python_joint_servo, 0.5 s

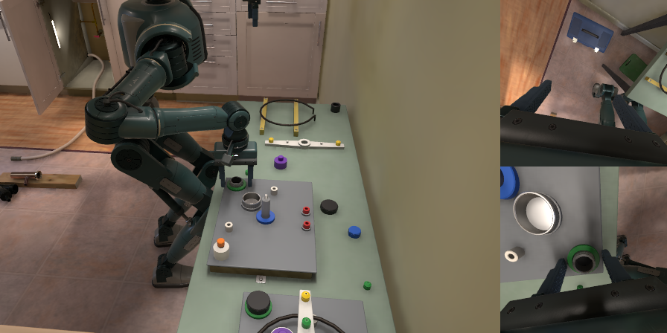R joints 96 119 -112 135 -104 81 -64, 205 -437 51, 0 0 -100, -99 14 0, 63. L joints -17 114 25 106 113 -89 25, 387 402 249, 0 0 -100, 0 -100 0, 110. Torso joints 279. Base. Camera 109 -1303 741, 12 80 -59, 99 -15 0
right.servo_j([1.675, 2.073, -1.948, 2.355, -1.808, 1.406, -1.124])
right.gripper.move(0.063)
left.servo_j([-0.300, 1.981, 0.430, 1.855, 1.974, -1.556, 0.431])
left.gripper.move(0.110)
torso.move(0.279)
base.move(0.000, 0.000, 0.000)

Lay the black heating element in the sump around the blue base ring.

right.servo_j([1.725, 1.971, -1.851, 2.394, -1.711, 1.520, -1.048])
right.gripper.move(0.023)
